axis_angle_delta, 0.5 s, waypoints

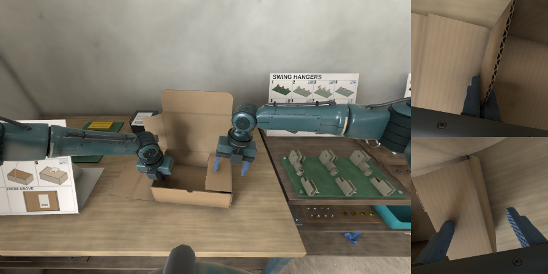R 473 -135 97, 2 11 -99, -23 -97 -11, 80. L 531 104 17, 21 -5 -98, -22 -97 0, 2. Base. Camera 112 -10 540, 77 -9 -63, -12 -99 0

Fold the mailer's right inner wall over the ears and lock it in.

right position: 0.3 1.4 -3.8; rotation: -0.96 -0.29 0.01 9.5; gripper: 5.9
left position: -0.1 0.2 -1.2; rotation: -0.38 -0.48 -0.79 0.2; gripper: 0.0
base: 0.0 0.0 0.0
